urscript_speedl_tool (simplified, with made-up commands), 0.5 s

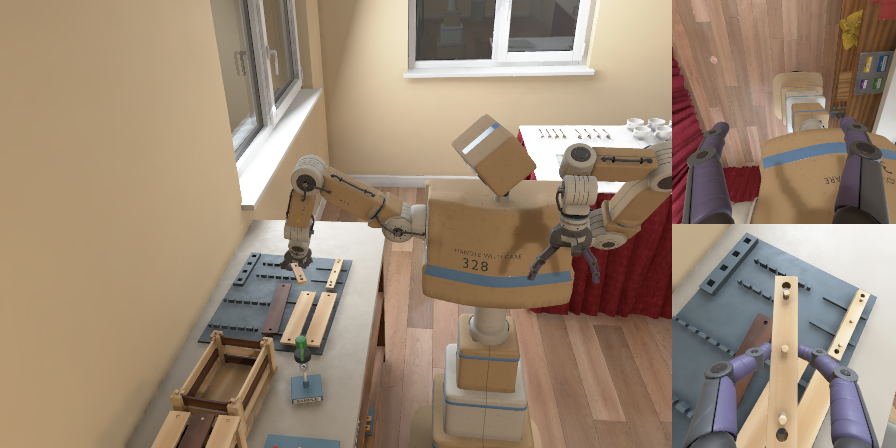R -207 1120 1634, -16 82 55, 96 0 28, 23, tips 0 -20 145, 0 20 146. L 504 832 1116, 0 100 0, -99 0 17, 126, tips 0 75 146, 0 -74 147. Base. Camera 1271, -3 50 86, 100 6 0

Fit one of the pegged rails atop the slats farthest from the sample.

right: speedl(in_tool([-0.129, -0.182, -0.161, 0.48, 0.02, -0.71]), a=5)
right: rq_move(239)
right: set_thumb([0.000, 0.000, 0.000])
right: set_index([0.000, 0.000, 0.000])
left: speedl(in_tool([0.000, 0.000, 0.000, 0.00, 0.00, 0.00]), a=5)
left: rq_move(0)
left: set_thumb([0.000, 0.000, 0.000])
left: set_index([0.000, 0.000, 0.000])
set_base([0.000, 0.000, 0.000])
